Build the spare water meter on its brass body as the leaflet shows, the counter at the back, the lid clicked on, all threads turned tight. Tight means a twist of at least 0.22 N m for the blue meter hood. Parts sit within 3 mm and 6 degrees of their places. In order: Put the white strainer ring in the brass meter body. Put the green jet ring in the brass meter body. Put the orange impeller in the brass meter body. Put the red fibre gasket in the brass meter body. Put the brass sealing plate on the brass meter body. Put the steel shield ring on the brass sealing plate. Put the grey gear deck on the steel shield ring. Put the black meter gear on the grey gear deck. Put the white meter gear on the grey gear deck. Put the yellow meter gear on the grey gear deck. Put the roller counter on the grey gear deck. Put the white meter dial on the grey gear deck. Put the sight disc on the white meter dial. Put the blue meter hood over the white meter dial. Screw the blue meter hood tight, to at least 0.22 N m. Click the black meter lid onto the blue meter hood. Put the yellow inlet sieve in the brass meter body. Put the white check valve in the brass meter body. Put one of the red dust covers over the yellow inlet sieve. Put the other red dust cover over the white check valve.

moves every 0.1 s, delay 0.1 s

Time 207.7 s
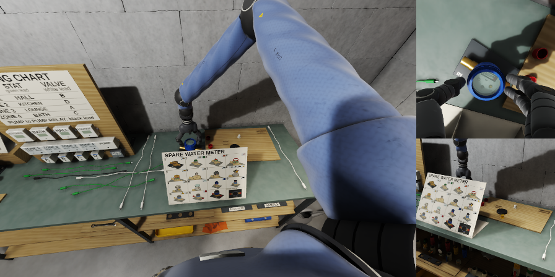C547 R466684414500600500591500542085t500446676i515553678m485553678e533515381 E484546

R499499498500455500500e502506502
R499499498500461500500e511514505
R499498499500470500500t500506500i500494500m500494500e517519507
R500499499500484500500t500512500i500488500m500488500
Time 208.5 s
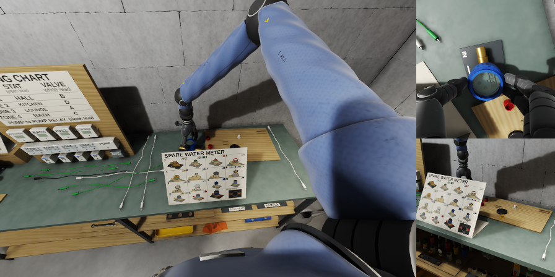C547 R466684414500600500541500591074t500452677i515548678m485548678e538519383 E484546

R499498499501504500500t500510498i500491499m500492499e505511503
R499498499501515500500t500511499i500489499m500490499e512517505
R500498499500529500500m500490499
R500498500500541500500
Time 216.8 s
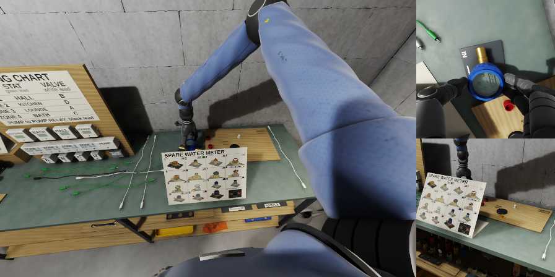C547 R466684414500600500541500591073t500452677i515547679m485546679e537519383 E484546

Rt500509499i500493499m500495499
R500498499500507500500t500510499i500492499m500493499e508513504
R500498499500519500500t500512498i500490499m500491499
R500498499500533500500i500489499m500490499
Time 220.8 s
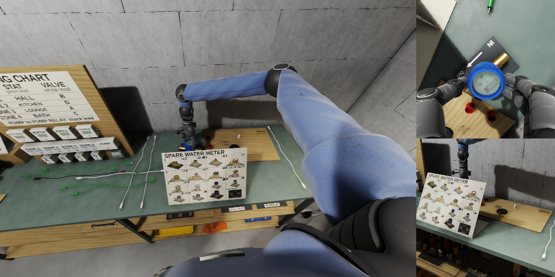C547 R466685414500600500445500583075t500451676i515549678m485547678e565566386 E484546

Rt500496500i500504500m500504500
Rt500495500i500504500m500505500
Ri500502500
Rt500498500m500502500
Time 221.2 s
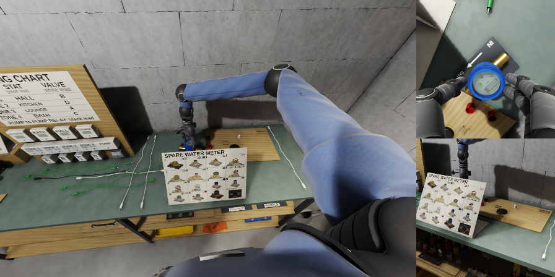C547 R466685414500600500446500584083t500447676i515552678m485552678e565566386 E484546

hold
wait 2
R499485499e498484502
R502473499t500504500i500496500m500496500e498462503
R518469501500499500500t500503500i500498500m500498500
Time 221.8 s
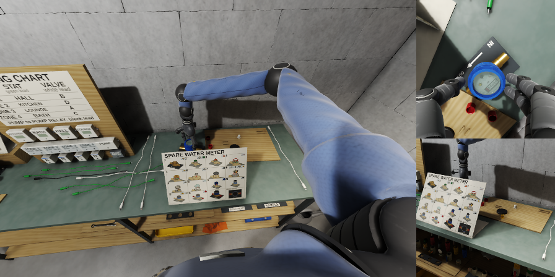C547 R466679414500600500446500584085t500446676i515553678m485553678e564556387 E484546

R537474503500498500500t500507500i500496500m500495500e529462495
R552488503500497500500t500502500i500499500m500499500e540474493
R555495504500497500500t500506500i500495500m500495500e543489491
R555504504499497500500t500499500i500499500m500499500e544501490
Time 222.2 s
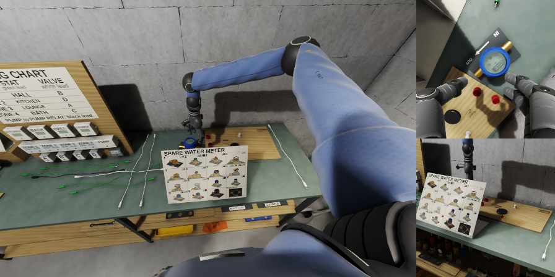C547 R480671415500600501443499582076t500451676i515549678m485549678e576544385 E484546

R554511502499496499500e542507489
R553512502500496499500m500501500e543506487
R553514501500496500500e540508486
R553515501500497500500e543514484
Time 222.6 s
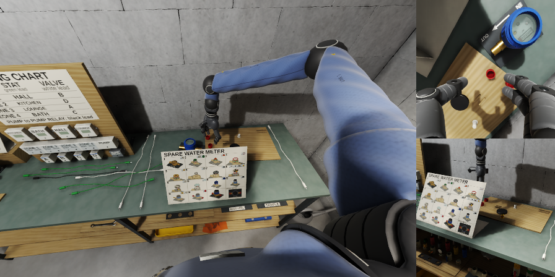C547 R506676417500600500438500579075t500450676i515548678m485548678e600546378 E484546

R553516501500497499500
R553519501500497499500
R552517502
R548517501500498500500e532508484
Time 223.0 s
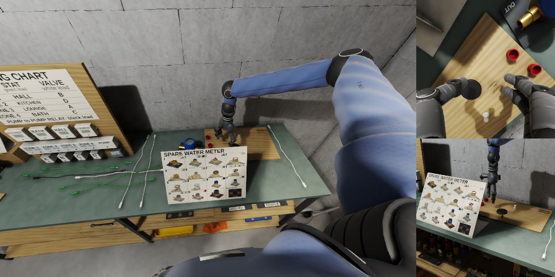C547 R529684419500600500435500576075t500450676i515548678m485548678e616552371 E484546

R540515501e524506487
R522508501
R507502499
hold
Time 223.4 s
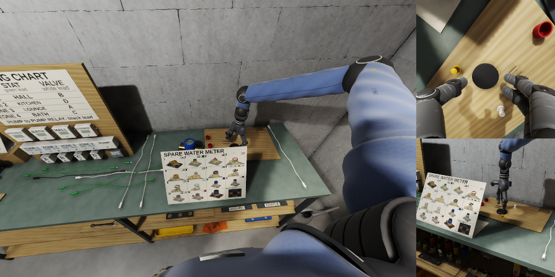C547 R542690419499600499434500575076t500450676i515548678m485548678e622553367 E484546

hold
hold
hold
R499508499
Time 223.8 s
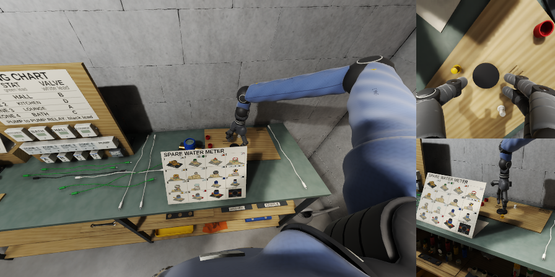C547 R543690419500600500434500575076t500450676i515548678m485548678e623553367 E484546

R497517499
R497519498
R498514499
R499506499501500500500
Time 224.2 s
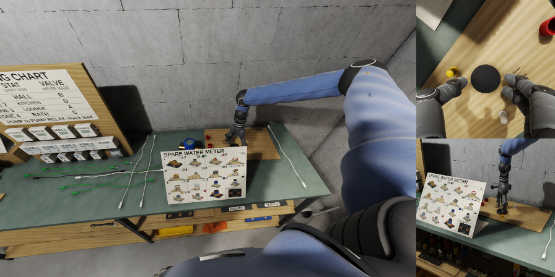C547 R542697419500600499434501575076t500450676i515548678m485548678e621557368 E484546

R500501498
hold
Rt500504500i500496500m500496500
Rt500512500i500488500m500488500
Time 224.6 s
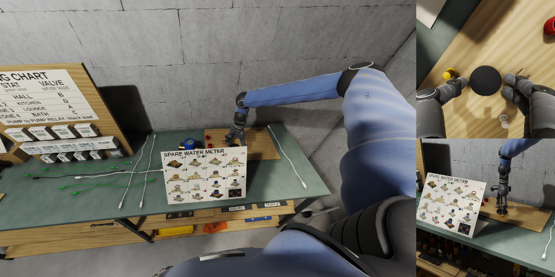C547 R542698419500600500434500575075t500450676i515548678m485548678e621558368 E484546

Rt500512500i500488500m500488500
Rt500512500i500488500m500488500
Rt500501500i500499500m500499500
Rt500506499i500495499m500496499
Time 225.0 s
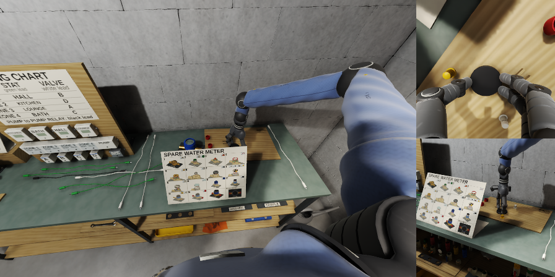C547 R542698419500600500434500575055t500461677i515538679m485538678e621558368 E484546

Rt500507499i500494499m500495499
R499499499t500508499m500494499
Rt500507499i500494499m500494499
R499499499t500506499i500494499m500495499
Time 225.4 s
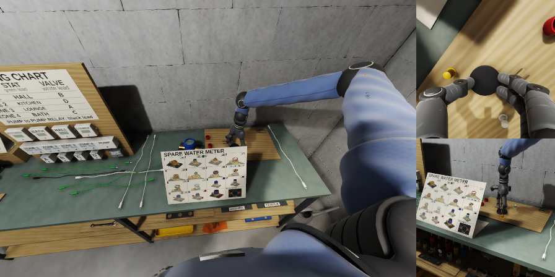C547 R542698419500600500434500575047t500465676i515535678m485535678e621558368 E484546

R500498499t500507498i500494498m500494499
Rt500508498i500493498m500493499
hold
R499497499t500509497i500492498m500492498
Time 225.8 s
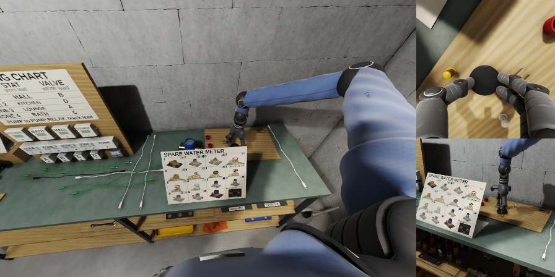C547 R542697419500600500434500575047t500465676i515534678m485535678e621558368 E484546

hold
R499496498
R499495498
R499490499
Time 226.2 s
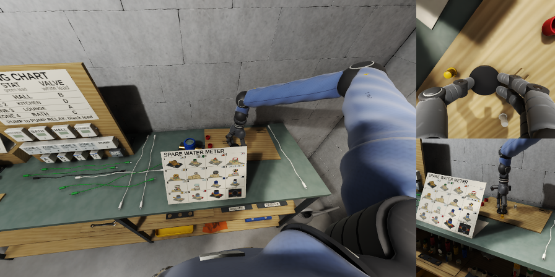C547 R542697419500600500434500575047t500465676i515534678m485534678e621557368 E484546

R499486499
R499481499e501490500
R500480499
R500486499
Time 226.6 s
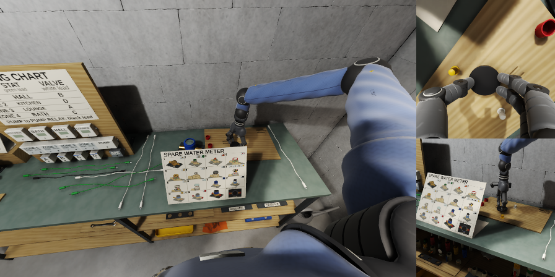C547 R542690419500600500434500575047t500465676i515534678m485534678e623553367 E484546

hold
R499498499
hold
R497497499
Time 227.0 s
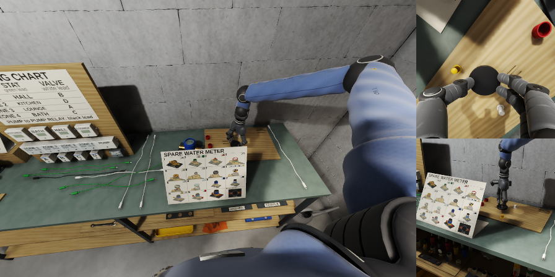C547 R542689419500600500434500575047t500465676i515534678m485534678e623553367 E484546

R483489498
R467481497500499500500
R455476496
R450475496500499499500e466490518
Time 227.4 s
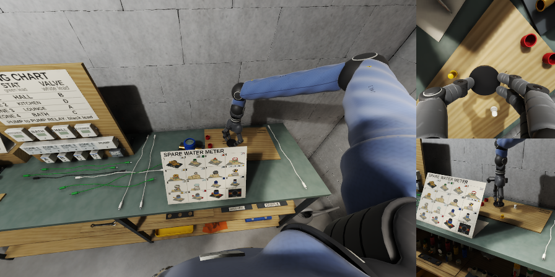C547 R530683419500600500433500574047t500465676i515534678m485534678e616551371 E484546

R448476495500498500500e462489518
R448477496500498500500e462490517
R448480496500498500500e461494516
R446482496500498500500e460494515
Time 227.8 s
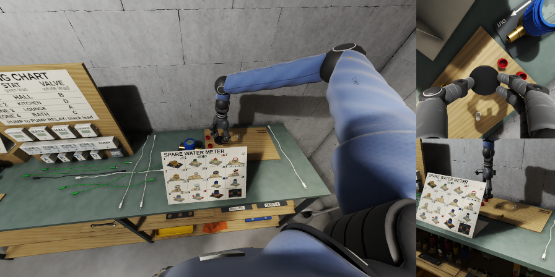C547 R509674417500600500431500573047t500465676i515534678m485534678e600546378 E484546

R445486495500498500500e456497515
R445487495500498500500e454499514
R444491496500498501500e455501512
R445498494e454505510
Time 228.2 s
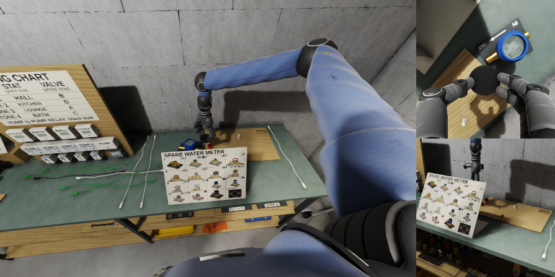C547 R488670416500600500429500571047t500465676i515534678m485534678e586545383 E484546

R447501496500499500500
R452504496500499500500
R467508497
R484509497
